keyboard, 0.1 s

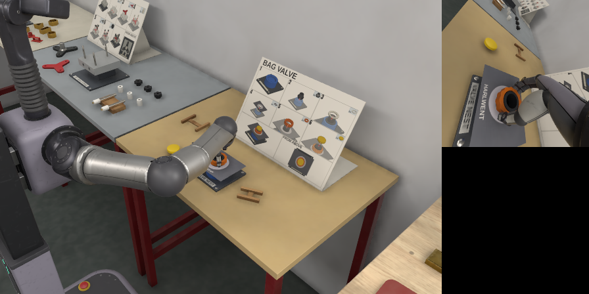R -15 848 1097, 1 100 0, -10 0 100, 49, tips 13 8 104, 20 70 105, 5 70 105, -8 36 47. Base. Camera 1766, 0 59 81, 100 1 0

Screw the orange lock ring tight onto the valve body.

> r3 q1 j1 x15 thumb -2 -11 2 index 1 5 0 middle 0 6 1
